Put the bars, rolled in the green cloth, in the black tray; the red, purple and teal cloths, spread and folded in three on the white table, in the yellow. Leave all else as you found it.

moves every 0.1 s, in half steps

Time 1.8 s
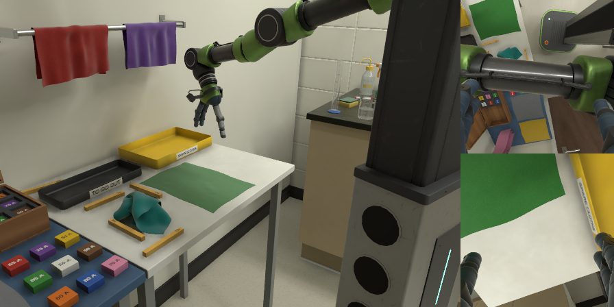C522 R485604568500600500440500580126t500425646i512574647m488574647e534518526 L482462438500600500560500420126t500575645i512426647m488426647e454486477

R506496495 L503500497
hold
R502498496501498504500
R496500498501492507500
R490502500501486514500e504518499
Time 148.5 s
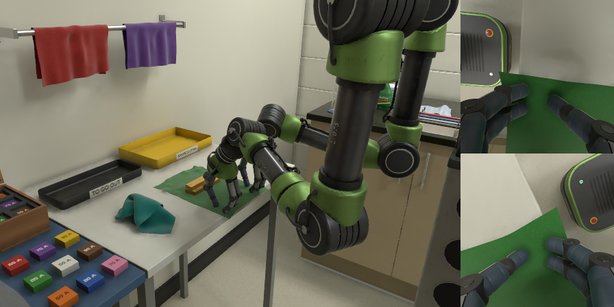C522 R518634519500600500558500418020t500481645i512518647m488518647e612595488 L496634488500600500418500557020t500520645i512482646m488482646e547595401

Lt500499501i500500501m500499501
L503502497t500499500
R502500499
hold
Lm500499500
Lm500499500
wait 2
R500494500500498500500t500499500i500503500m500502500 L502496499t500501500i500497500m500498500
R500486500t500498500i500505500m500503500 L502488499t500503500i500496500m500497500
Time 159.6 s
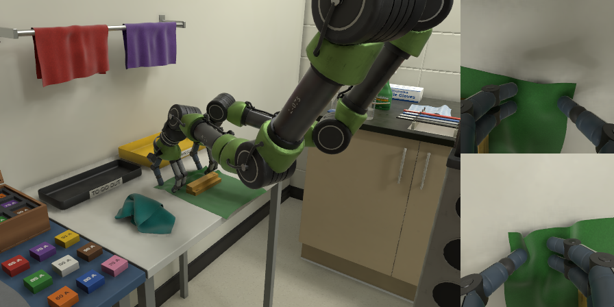C522 R480634550500600500579500439022t500480645i512519647m488519647e574585504 L455634518500600500417500555045t500532645i512469646m488469646e520580438

L502500499t500497500i500502500m500502500
L503500497t500493499i500505500m500505500
Lt500489498i500508499m500508499
Lt500500501i500500501m500500501
Lt500504501i500499501m500498501
L503500497t500504501i500498501m500498501
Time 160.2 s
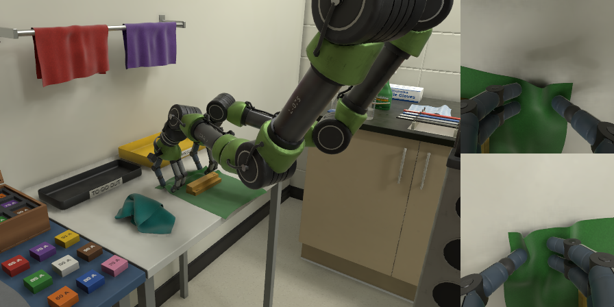C522 R480634550500600500579500439022t500480645i512519647m488519647e574585504 L455634518500600500417500555036t500527645i512473646m488473647e520580438

hold
hold
L505502496i500500501m500501500
Lt500497500i500502500m500502500
L505500496t500494499i500504499m500505499
Lt500491497i500506498m500507498
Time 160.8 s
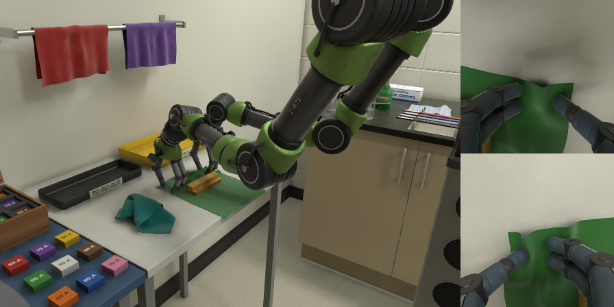C522 R480634550500600500579500439022t500480645i512519647m488519647e574585504 L455634518500600500417500555033t500526645i512475646m488475646e520581437

Lt500493498i500505499m500505499
L502500499
L503498497t500500501
Lt500500501i500502500m500502500
L505498496i500501501m500501501
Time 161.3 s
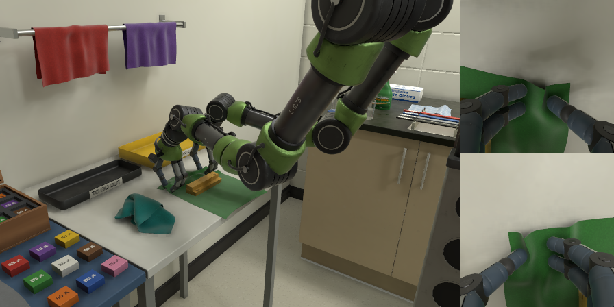C522 R480634550500600500579500439022t500480645i512519647m488519647e574585504 L456635518500600500417500555022t500520644i512480645m488480645e520581437

Lt500497500i500503500m500503500
L505500496
Lt500495499i500504499m500504499
Lt500497500i500503500
L503498497t500497500i500503500m500503500
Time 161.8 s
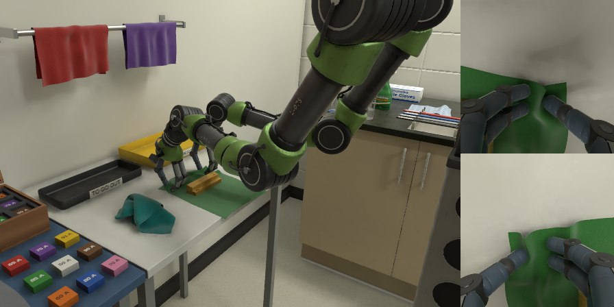C522 R480634550500600500579500439022t500480645i512519647m488519647e574585504 L456635517500600500417500555014t500516644i512484645m488484645e521581436

L503498497t500499500
hold
L503500497t500501501i500500501
Lm500499501
Lt500502501i500499501
hold
Rt500501500i500499500m500498500
Rt500503499i500497499m500497499
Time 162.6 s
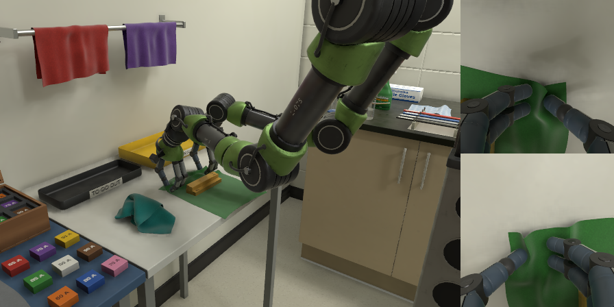C522 R480634550500600500579500439022t500480645i512519647m488519647e574585504 L457635517500600500417500555013t500516645i512486646m488486646e521582436

Rt500507498i500494498m500494498 L503500497t500501501
R503500497t500513495i500489496m500490496 Lm500498501
Rt500516493i500487495m500487495 Lm500499501
R505500496t500518491i500485494m500485494 L503500497t500497499i500501500m500502500
Rt500512495i500490497m500489497 L505500496t500492497i500506498m500506498
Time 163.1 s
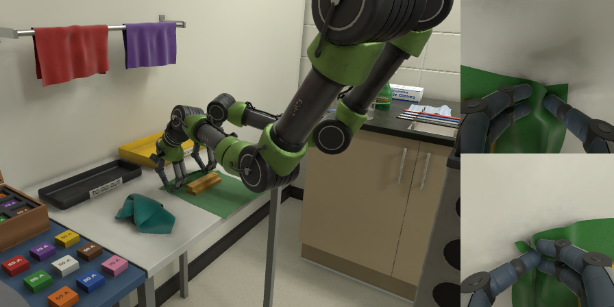C522 R481634549500600500579500439000t500495639i512507642m488506642e574586504 L457635517500600500417500555013t500516645i512486646m488486646e521582436

Rt500492504i500505503m500506503 Lt500485494i500511496m500511496
R503498497t500500502i500499501m500501501 Lt500482492i500514495m500514495
R505500496t500509496i500492497m500493497 L503498497t500482491i500514494m500515494
Rt500514493i500488495m500489495 Lt500487493m500511495
Rt500517490i500485493m500486493 Lt500487493i500512495m500512495
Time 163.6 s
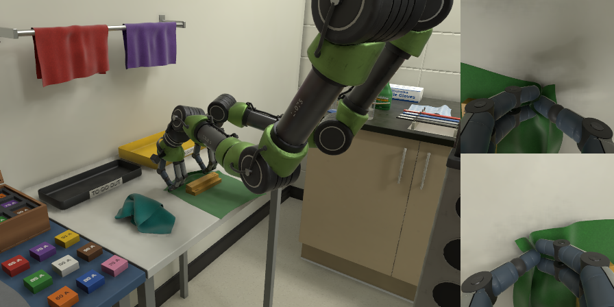C522 R481635549500600500579500439000t500495641i512506644m488506643e575586504 L457635516500600500417500555000t500505641i512494643m488494644e522582435

R503498497t500516491i500486494m500487494 L503498497
Rt500518489i500484492m500485493 Lt500482489i500515493m500516492
R505500496t500519489m500485493 L505500496t500481488i500516492m500517491
Ri500484492 Lt500480488i500516492
Rm500485493
R502498499i500483492
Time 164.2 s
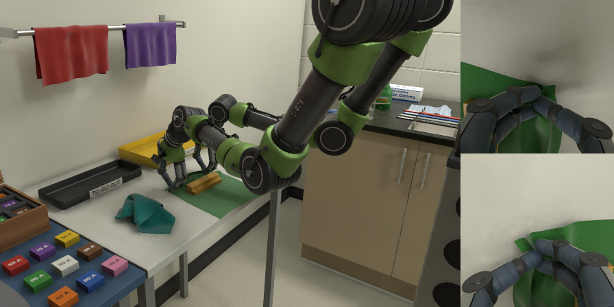C522 R482635549500600500579500439000t500496641i512505644m488504643e575586503 L458635516500600500417500555000t500505641i512495643m488494644e522582435

Rt500519488
Rm500485492
Rt500520488
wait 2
R503494497 L503492497
R505486496 L506486495
R509478492 L509478492
R514472491 L514474489
R517474489 L518472488i500516492
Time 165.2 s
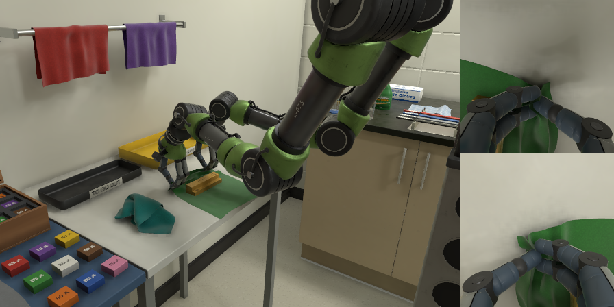C522 R483632548500600500579500439000t500496641i512506644m488504643e576587503 L459632515500600500417500555000t500504641i512495643m488494644e523583434

R520474486 L521472485
R524476483m500484492 L526474481
R529478479 L531478477
R529482479 L531482477
R524488483 L526486481
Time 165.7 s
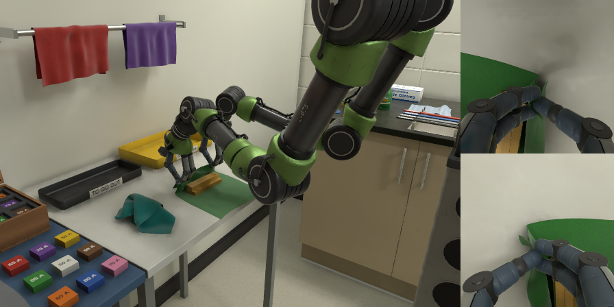C522 R488627544500600500579501439000t500496641i512506644m488504644e580589501 L465627511500600500417500555000t500504641i512495643m488494644e527586430

R515492490i500482491 L517490489
R508496494
L503498497
hold
hold
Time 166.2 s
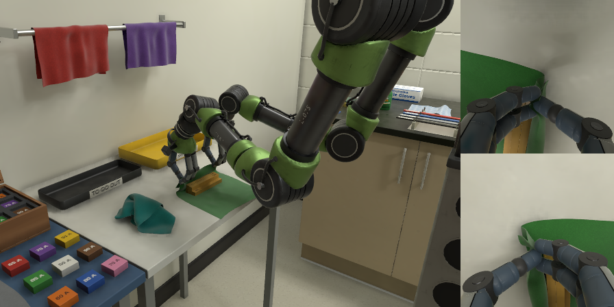C522 R490626543500600500579500439000t500496641i512506644m488504644e582589500 L467626510500600500417500555000t500504641i512495643m488494644e528587429

R502498499
hold
hold
L502498499
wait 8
R506500495 L508500494
R511500491 L514500491
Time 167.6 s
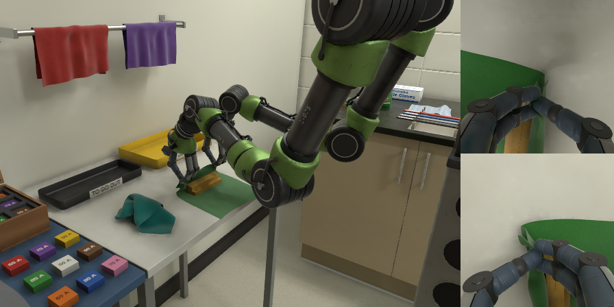C522 R490626543500600500579500439000t500496641i512506644m488504644e582589500 L467626510500600500417500555000t500504641i512495643m488494644e528587429

R520502486 L521502485
R526502481 L526502481
R529506479 L529504479
R528506480 L529506479
R526508481 L526506481
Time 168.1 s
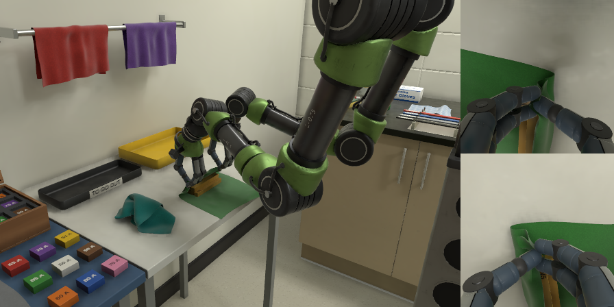C522 R495627539500600500579500439000t500496641i512506644m488504644e587591497 L473627506500600500417500555000t500504641i512495643m488494644e531589424

R524508483 L524508483
R521508485 L521506485
R518506488 L518506488
hold
hold
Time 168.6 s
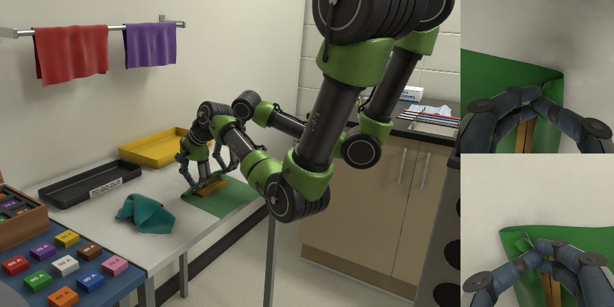C522 R499629537500600500579500439000t500496641i512506644m488504644e592592495 L476628504500600500417500555000t500504641i512495643m488494644e534590421

hold
hold
hold
hold
R497494503 L496494501
R491490508 L489490506
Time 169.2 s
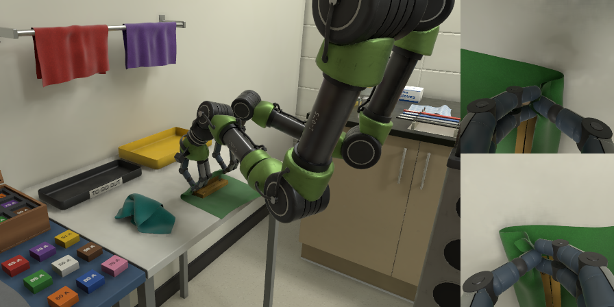C522 R499628537500600500579500439000t500496641i512506644m488504644e591592495 L476628504500600500417500555000t500504641i512495643m488494644e534590421

R482482512 L482484512
R477478516 L477478516
R474472516 L476474517
R479472515 L477472516
R485472510 L486474509
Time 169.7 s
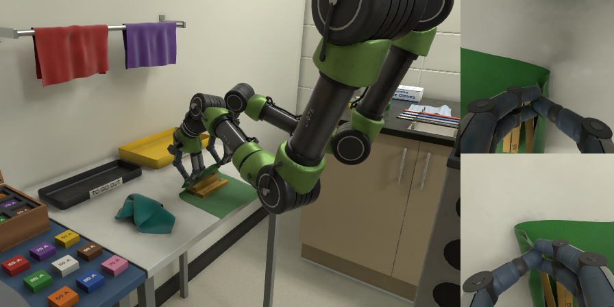C522 R493624541500600500579500439000t500496641i512506644m488504644e586591498 L471623507500600500417500555000t500504641i512495643m488494644e531588426

R495476504 L494476502
R502476499 L503476497
R506476495 L506476495
R509478492 L509476492
R511478491 L509478492
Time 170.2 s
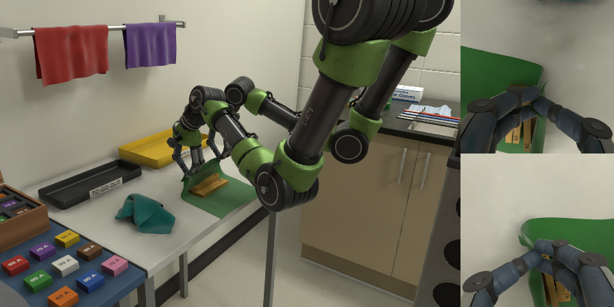C522 R494619540500600500579500439000t500496641i512506644m488504644e584590499 L471618507500600500417500555000t500504641i512495643m488494644e530588427

R511482491 L509480492
R509482492 L511482494
R508486494 L508486494
L506490495
R503494497 L505494496
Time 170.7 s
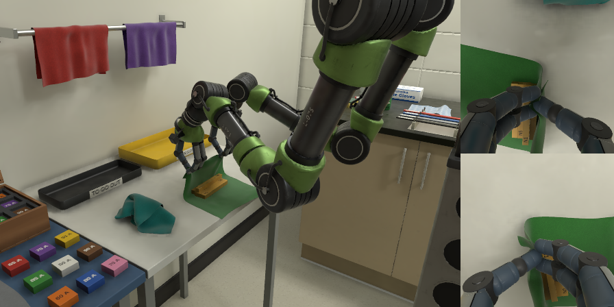C522 R495616539500600500579500439000t500496641i512506644m488504644e585590498 L473615506500600500417500555000t500504641i512495643m488494644e530588426

hold
hold
hold
hold
hold
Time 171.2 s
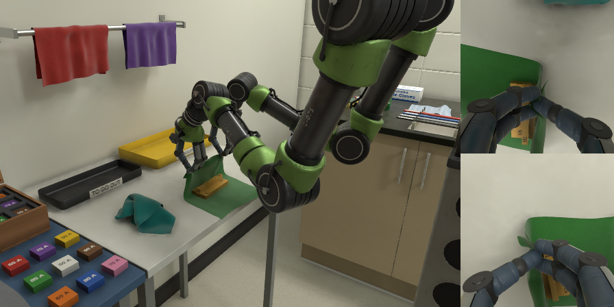C522 R495616539500600500579500439000t500496641i512506644m488503644e585590498 L473615506500600500417500555000t500504641i512495643m488494644e530588426

hold
hold
hold
hold
R503496497 L503496497
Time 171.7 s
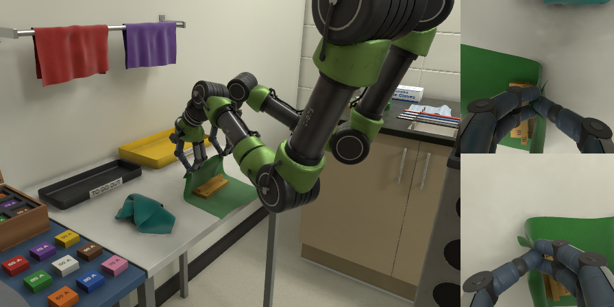C522 R495616539500600500579500439000t500496641i512506644m488503644e585590498 L473615506500600500417500555000t500504641i512495643m488494644e530588426

R506494495 L505494496
R509488492 L508492494
R511486491 L511488491
R512482490 L512486490
R515482490 L514484491
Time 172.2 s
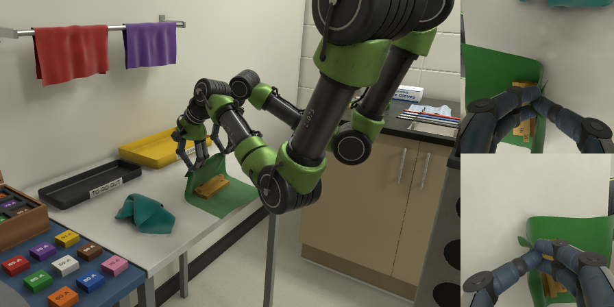C522 R497613538500600500579500439000t500496641i512506644m488503643e586591498 L474613505500600500417500555000t500504641i512495643m488494644e531588426

R517482489 L514486491
R515482490 L514486491
R511486491 L511488491
R508488494t500520488 L509490492
hold
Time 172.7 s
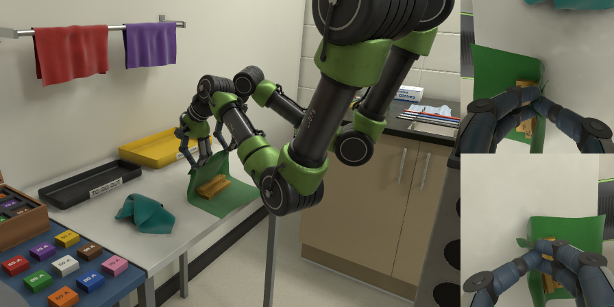C522 R500611536500600500579500439000t500496641i512505644m488503644e587591497 L477611503500600500417500555000t500504641i512495643m488494644e532589425

hold
hold
hold
hold
hold
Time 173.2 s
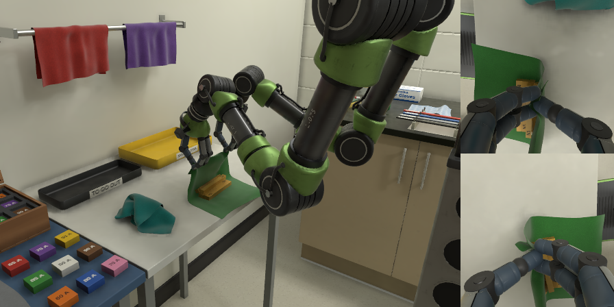C522 R500610536500600500579500439000t500497641i512505644m488501643e587591497 L477611503500600500417500555000t500504641i512495643m488494644e532589425

Rm500486492
Ri500482491
hold
hold
R503496497 L503498497
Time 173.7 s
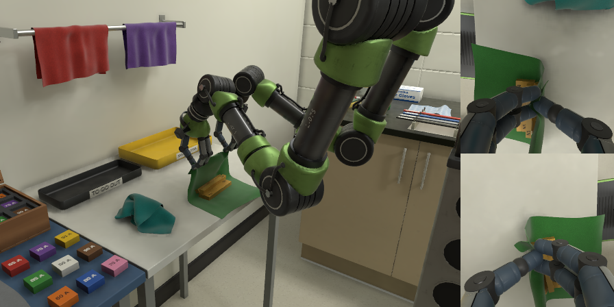C522 R500610536500600500579500439000t500498641i512505644m488501643e587591497 L477611503500600500417500555000t500504641i512495643m488494644e532589425

R506494495 L505496496
R509492492 L508492494
R511490491 L511490491
R512488490 L512488490
R514488491 L514488491
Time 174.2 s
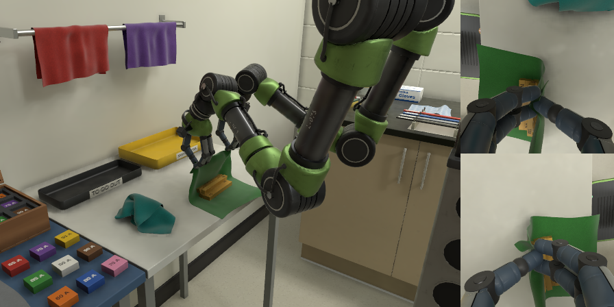C522 R502609535500600500579500439000t500498641i512505644m488501643e588591497 L478609502500600500417500555000t500504641i512495643m488494644e533589424

R512490493 L511490494
R508492494 L508494494
hold
hold
L502498499
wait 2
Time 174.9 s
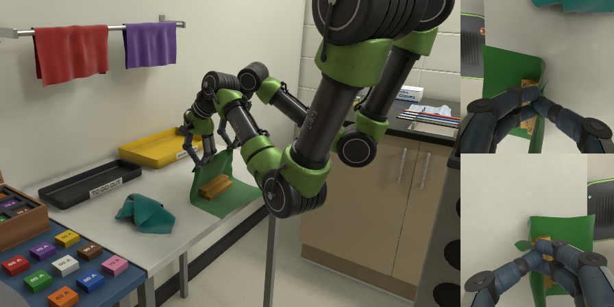C522 R503608534500600500579500439000t500498641i512505644m488501643e589592496 L479608501500600500417500555000t500504641i512495643m488494644e533589424

R495500504 L494500502
R488502510 L488500507
R476506517 L476502515
R465510523 L467504522
R459512529 L459508526
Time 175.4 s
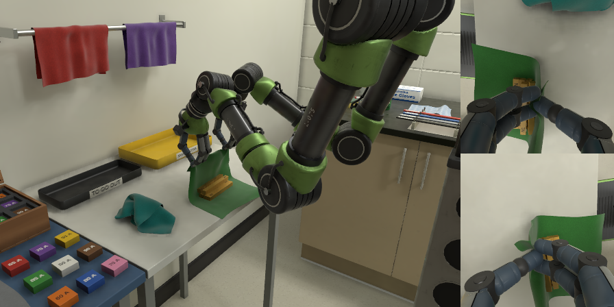C522 R498609537500600500579500439000t500498641i512505644m488501643e585590498 L475609504500600500417500555000t500504641i512495643m488494644e531588426

R457514530 L457510527
R457516530 L457512527
R457518530 L457516527
R457524530 L459524529
R457530527 L459530529
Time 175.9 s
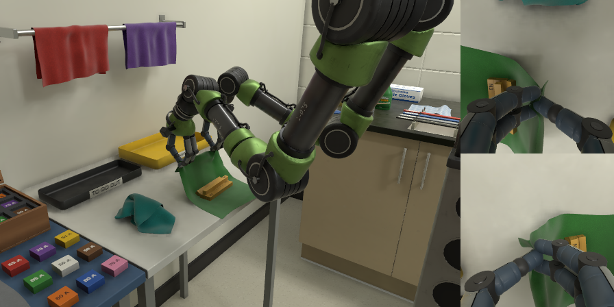C522 R488614544500600500579500439000t500498640i512505644m488501643e578587502 L465613511500600500417500555000t500504641i512495643m488494644e526585432

R462534526 L460536527
R463536525 L463538525
R467540522 L467540522
R468544521 L470542520
R476546517 L473544517
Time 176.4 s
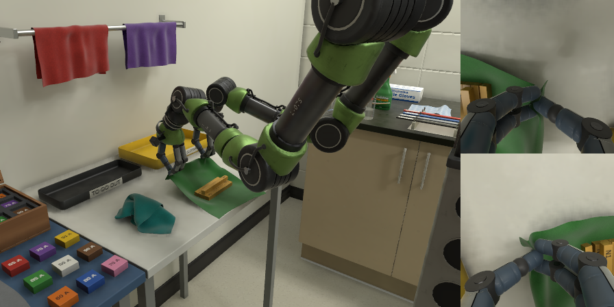C522 R480623550500600500579500439000t500498640i512505644m488501643e572585505 L457622516500600500417500555000t500504641i512495643m488494644e521582436

R480542514 L480544514
R491538508 L489540506
R498532501 L498534501
R506528495 L506526495
R509524492 L509522492
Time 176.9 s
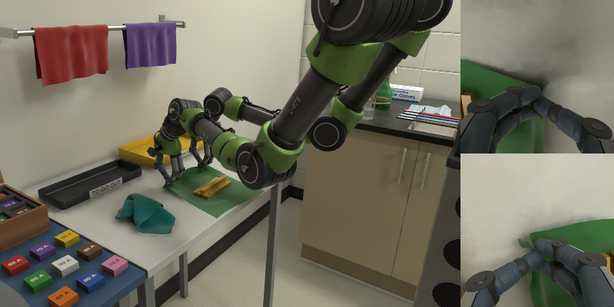C522 R478631551500600500579500439000t500498640i512505644m488501643e571584505 L456631518500600500417500555000t500504641i512495643m488494644e520581437

R512520490 L512520490
R511518491 L511518491
R511514491 L511516491
R509510492 L509510492
R507506496 L506506495
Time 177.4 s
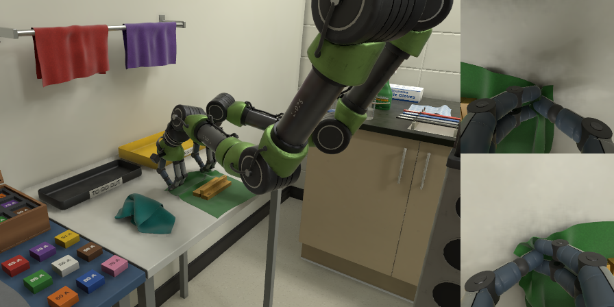C522 R480634550500600500579500439000t500498640i512505644m488501643e574585504 L457634516500600500417500555000t500504641i512495643m488494644e522582435

hold
hold
L502500499
hold
hold
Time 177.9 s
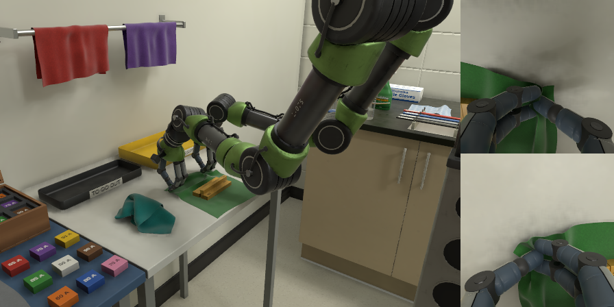C522 R481634550500600500579500439000t500498640i512505644m488501643e574585504 L458634516500600500417500555000t500504641i512495643m488494644e522582435

hold
R500500500 L498500501
R497500503t500514492i500486493m500490495 L494500502t500483490i500514493m500515493
R494500505t500502500i500496499m500501500 L491500505t500489494i500509496m500510496
R491500508t500489504i500507502m500511503 L491500505t500501501i500498501m500499500
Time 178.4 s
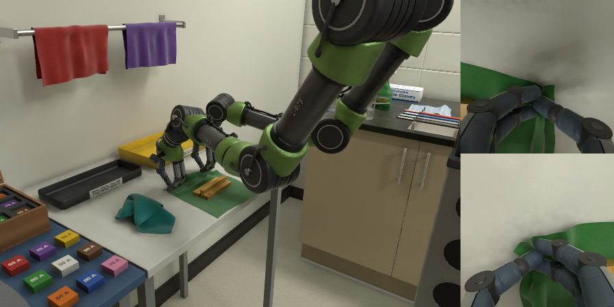C522 R480635550500600500579500439000t500497641i512506645m488503644e573585504 L457635517500600500417500555000t500505641i512495644m488494644e521582436

R491500508t500486505i500510502m500513503 L491498505t500510504i500491503m500492502
R489500506t500485505i500509502m500513504 L491498505t500513505i500488503m500489503
R491500505t500489503i500511502m500514503 L491498505t500515504i500488502m500489502
R494500505t500492501i500510501m500512502 L492498506t500508501i500493501m500493501
R494502505t500491500i500510500m500513501 L492500506t500506500i500496500m500496500
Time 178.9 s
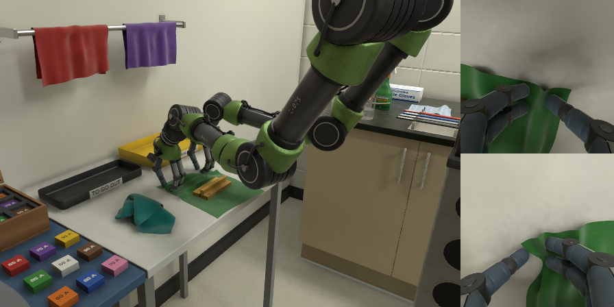C522 R478634552500600500579500439021t500481646i512519647m488518646e571584506 L455634518500600500417500555019t500519645i512482647m488482646e520580437

R492502506t500495500i500508500m500511501 L492500506t500506500i500496500m500496500
R492502506i500508500m500511501 L491500505t500506500i500496500
R492502506t500498500i500508500m500512501 L491498505t500508500i500494500m500495500
R494502505t500498500 L491498505i500495500
R494502505t500496500i500506500m500509500 L491500505t500506500i500493500m500495500
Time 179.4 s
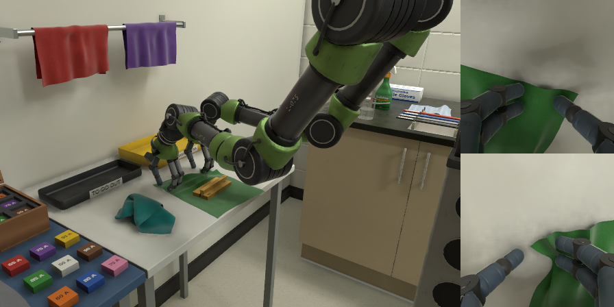C522 R475634554500600500579500439037t500476646i512529647m488529646e569582507 L452634520500600500417500555034t500528645i512476646m488477646e518579439

R494502505i500499500 L492498506t500502500i500494500
R494502505i500497500 L492498506
Ri500495500m500502501 Li500499500m500501500
Ri500495500m500500501 Lt500495499i500505499m500505499
Rm500498501 Lt500490497i500510498m500509498
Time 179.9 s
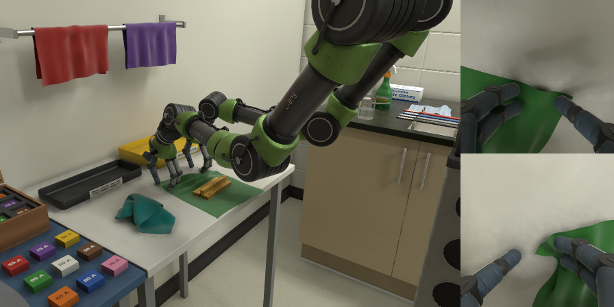C522 R474634555500600500579500439040t500473646i512527647m488534647e567581508 L451634521500600500417500555035t500527645i512473646m488477646e517578441

R502502499m500496501 Lt500499500i500501500m500501500
Ri500499500m500494501 Lt500502501i500499501m500496501
Ri500501500m500494500
R502498499i500501500m500494500 L500494500
R502488499m500495500 L500486500
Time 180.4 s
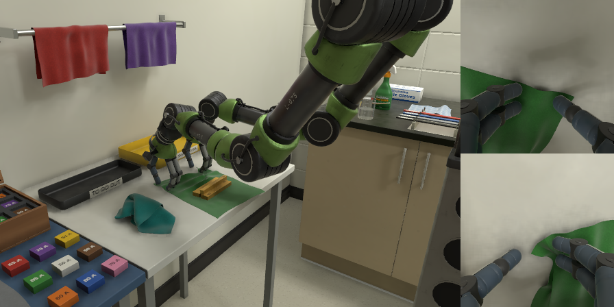C522 R474634555500600500579500439037t500473646i512526647m488527647e567581508 L451634521500600500417500555035t500527645i512474647m488475647e517578441

R502474499m500496500 L500472500
R502460499t500501500i500499500m500497500 L500460497i500501500m500501500
R505456493501500502500m500499500 L506454492501500502500t500498500i500502500m500502500
R511456488503500503500m500498500 L513456487503500503500t500495499i500504499m500505499
R527458476505502509500t500503499i500499500m500498499 L526458478505498509500t500498500i500502500m500502500
